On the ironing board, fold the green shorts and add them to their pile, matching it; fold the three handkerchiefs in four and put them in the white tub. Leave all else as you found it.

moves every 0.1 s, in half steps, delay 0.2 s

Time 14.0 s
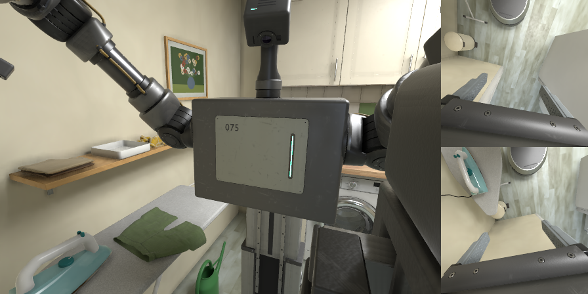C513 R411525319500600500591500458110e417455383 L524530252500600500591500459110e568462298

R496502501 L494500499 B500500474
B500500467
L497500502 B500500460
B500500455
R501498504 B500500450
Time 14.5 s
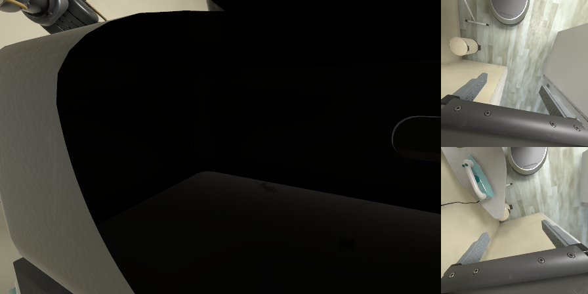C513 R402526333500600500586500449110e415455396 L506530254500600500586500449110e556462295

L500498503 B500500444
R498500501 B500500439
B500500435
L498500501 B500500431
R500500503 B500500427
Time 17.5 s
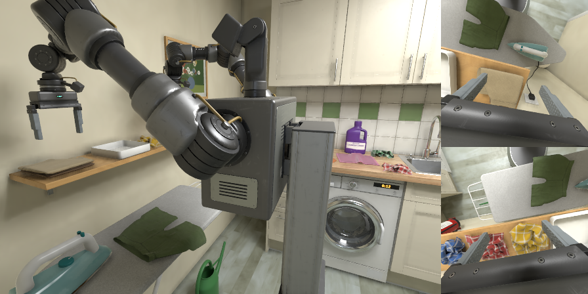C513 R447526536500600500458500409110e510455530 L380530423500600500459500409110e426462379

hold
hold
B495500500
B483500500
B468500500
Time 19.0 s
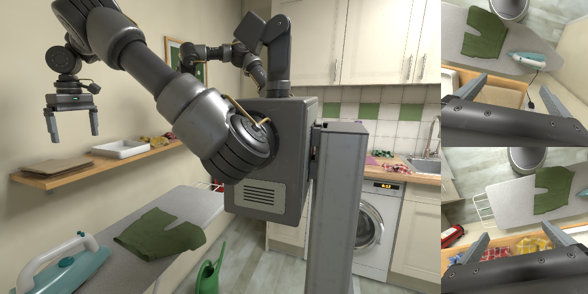C513 R462527530501600499458500409110e528455522 L394531418501600500458500409110e442462371

hold
hold
hold
hold
R503492498 L503492498
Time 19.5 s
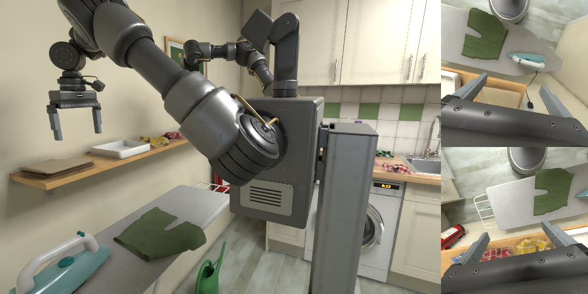C513 R464526528500600500458500409110e528455522 L396531416500600500458500409110e443462371

R509476496e500482500 L509476496e500482500
R508460497e501464502 L508460497e499464498
R502452499e502454499 L500450500e502452499
R496452501e499454496 L496452501e505454504
R496452501e499456496 L496454501e503456505
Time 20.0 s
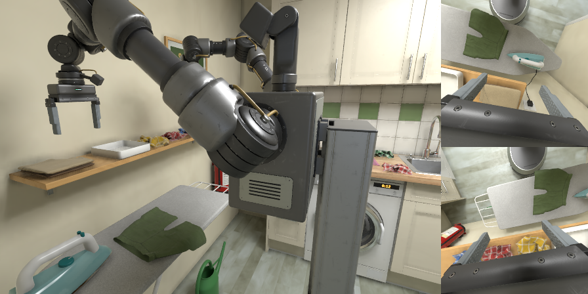C513 R465518528500600500458500409110e528449521 L397523416500600500458500409110e443455372

R500458500e500458500 L500458500e500458500
R503458500e501458502 L502458499e499458498
R504464499e501460504 L503464498e495460496
R502478499e500470507 L502478499e493470493
hold
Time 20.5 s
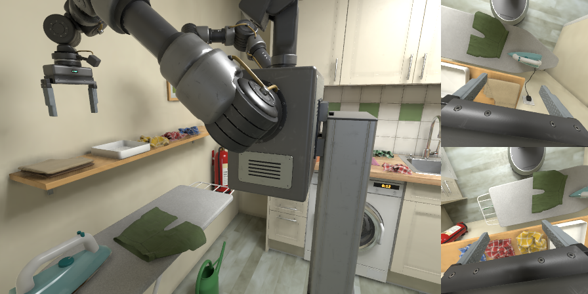C513 R465507528500600500458500409110e528437521 L397511416500600500458500409110e443444372

hold
L498500501
hold
hold
R505504494501484502497 L513506501500516503497e506490488
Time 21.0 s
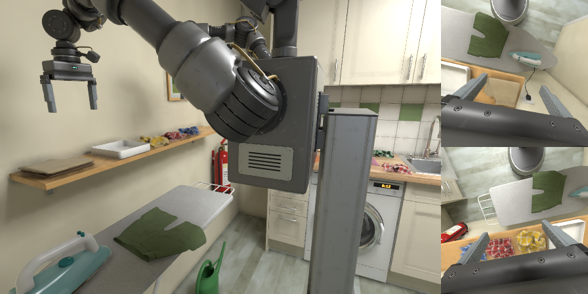C513 R464506528500600500458500409110e528436522 L396511416500600500458500409110e442442371

R506514491503468500494 L521516502500532503494e507486478
R505520489503462500500 L526522502500538503500e502490474
R504520488502462503491 L524524503500538503497e498496477
R504522488502464503500 L522526504500538503500e498498480
R503524490503464500497 L522524504501538502496
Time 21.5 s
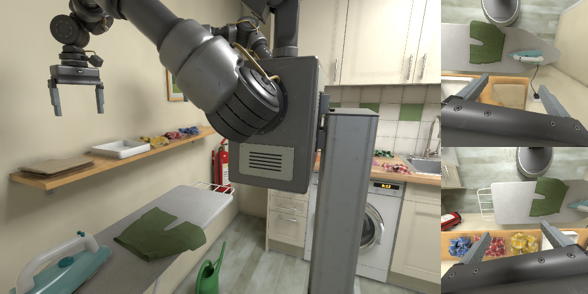C513 R466510526499600502482501402100e530436523 L402515417498600500436498423101e443440367

R502526489503462500500 L522526504501538502500e488508479
R501528487502462503497 L521528505500538503497e484514484
R501530487502464503500e503520522 L518530505500538503500
R502532489503462500497e497524524 L519530506500538503497
R500532490503462500500 L519532506500538503500
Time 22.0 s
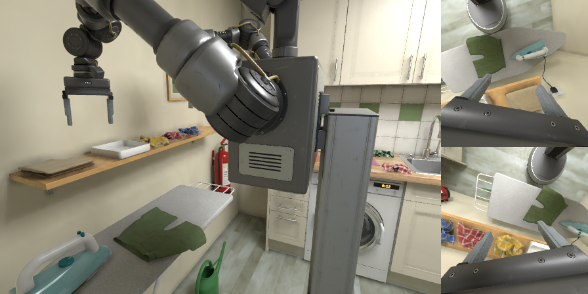C513 R466517523496600504517504401094e532439527 L407523418495600501413496450094e441442362

R499532488501464502497 L519532506500538503497
R498534487501464502500 L517534507500538503500
R498534487502462503497e495524521 L516532506501538504497
R496536488504462502500e492528523 L515534507500538503500
R496536488504464502497e490522514 L514536510500538503497
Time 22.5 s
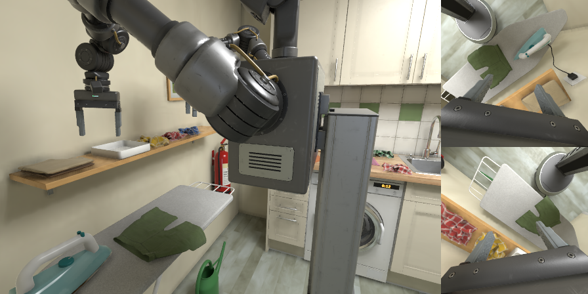C513 R466526520493600504550507414085e530444532 L412532420492600502402493484085e439444361

R495538489504464502500e487520509 L513538511498536504500
R495542489506462501497e482530515 L511538509497536507497
R494544487508462501500e478530513 L513542508497538507500
R492548486508464501497e477524506 L514544510497538507497e486522515
R491552484508464501500e477520502 L513546511496536508500e476536512
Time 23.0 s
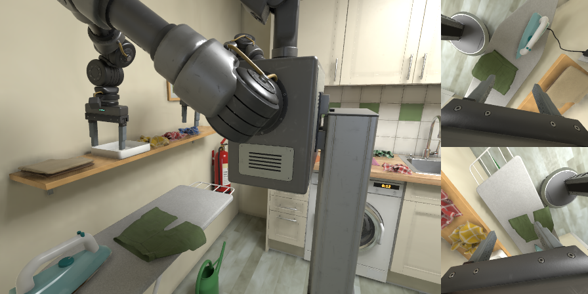C513 R464537517490599506576511437079e526451535 L415542423489599503403489519079e437447364

R491554484508462501496e476522500 L513548511496536508496e476538515
R490556483508462501500e474524501 L510550510497536507500e485530518
R491558484507464503497 L511550512497538507500
R491558484507464503500e471544511 L511550512496538508500
R491560484510462503497e469550512 L513552511496538508494
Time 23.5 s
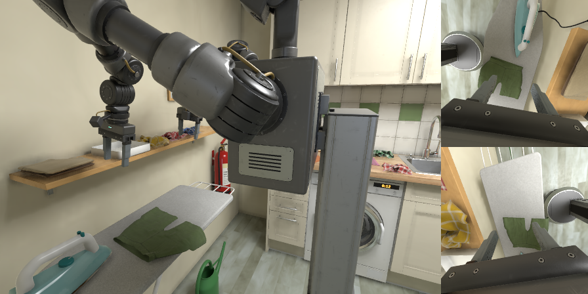C513 R462552512486599510593516467069e519457536 L418555426484599505416484551072e432455369

R491560484510462503500e469544505 L511552512499536508500
R491560484508464501497e472536498 L510552510497536507497e485538518
R490558483508464501500 L509552509496536508500e484540519
R490556483507464503497e475546503 L509552509496536508497e482548515
R490554485507464503500 L508550511497538507500e477560509
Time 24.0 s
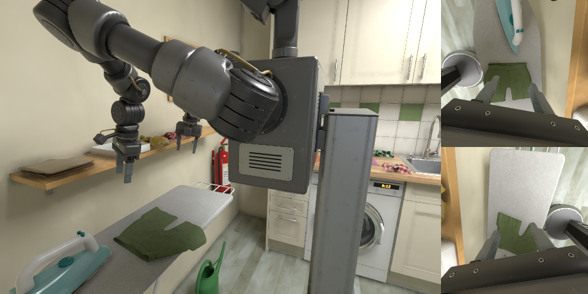C513 R460569508481597512598519503063e510469536 L421570429479597508440481578063e429464375

R491554487508464501497 L508550514497538507497e479556505
R489552488511464502500e474548498 L505548514495534511500e491542519
R487552489513466501497e477558502 L504548512494532512497e498538528
R484550492513470501500 L499548513493532510500e496544525
R483548493513470501497 L496546515493530510500e493554522
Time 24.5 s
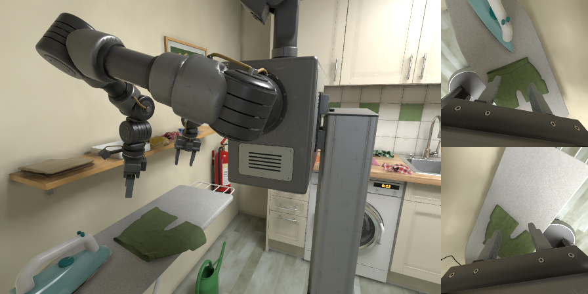C513 R456583504475596513591518537054e504482536 L422583432474596511471481594054e425478380

R479548491513468501500 L494548516493530510500
R475548493513468501500 L492548516493532510495
R472546495513470501500e483550493 L488548518494532512500e499548520
R473548500513470501495e488558496 L488546521494530512497e496556512
R471548501513470501500 L485546520493530510500e498552511
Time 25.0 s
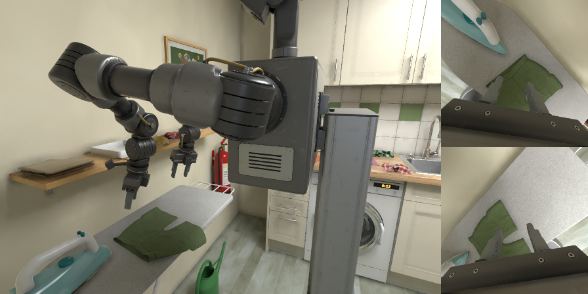C513 R450596503471594517577513563051e497493532 L420596437469594513501487599049e424490385

R468546500514468502497 L481546521493532510497e499552508
R464544498512468504500e491546491 L481548521494532512500e498556504
R464544498511470502497e498556497 L481548521495530511497e497556500
R465544503513470501500 L479546522494530512500e500556500
R468542503513470501500 L479542522493530510500e502552499
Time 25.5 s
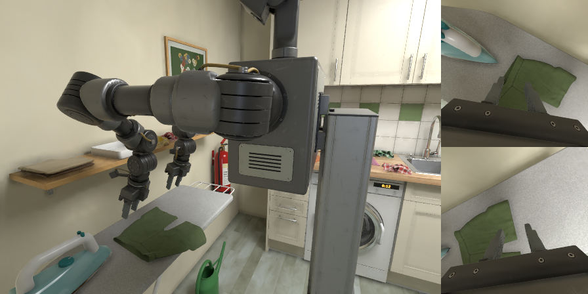C513 R441609503465592518555505583040e494507530 L415609442464592516530495595040e424505387

R481526501508480501500 L488526514495520506500
R493506500 L495508503500506503500
hold
hold
R502500499
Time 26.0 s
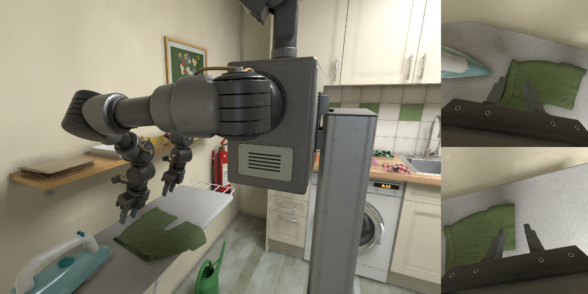C513 R437615503462590519543500590040e493511528 L412615445462591518543500590040e424513387

hold
hold
R500500497
hold
R502500499
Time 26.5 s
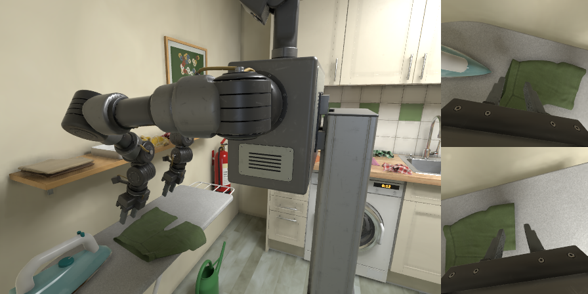C513 R437615503461590518543500590040e493511528 L412615445462591518543500590040e424512387

hold
hold
R476520507501500502500e498526494 L484520512
R450540513502500503497e496552488 L467540523501500502497
R443548516501500504500e493558480 L461548528
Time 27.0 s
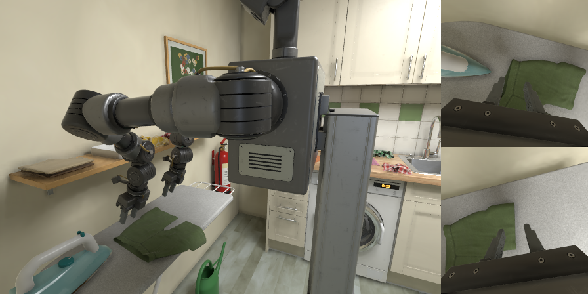C513 R435616503461590519543500590040e492513527 L411616446461590518543500590040e425514388

R447546515502500506500 L462546527501500502500e512556504
R454540511503500508500 L469542522502500503500
R463536507505500507500 L475538513
R472532505502500506500 L481532511502500503500
R477532506502500506500 L485532510
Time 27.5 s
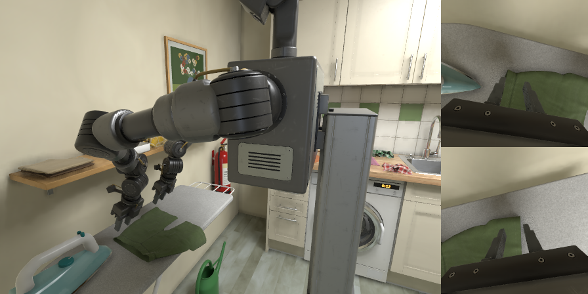C513 R422628507457588521543500590037e490525521 L402628452460590519543500590037e428526391

R485530506 L490528510
R490528503 L495528506
R493524500 L495524503
R494522499 L497522502
R496518498e505526494 L498518501e508526497
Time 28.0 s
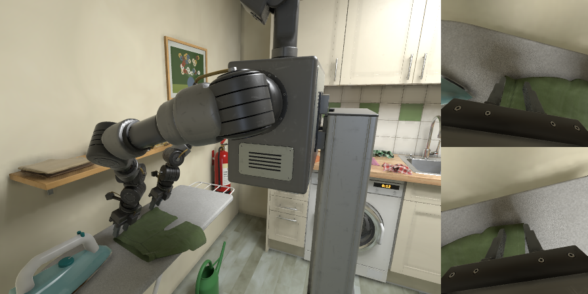C513 R418636508455587522543500590037e489533516 L399636454459589519543500590037e432533394

R498516501e509524499 L500518500e507526493
R501510502500500500497
R500502500500500500496 L498502501501500502497
R500500500500500500490
R500500500500500500503
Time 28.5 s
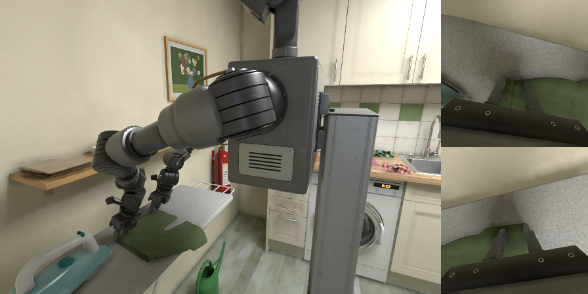C513 R417640508455587521543500590033e490537515 L399639455459589519543500590037e433537394

hold
hold
hold
hold
R501500502 L500502500500502500503
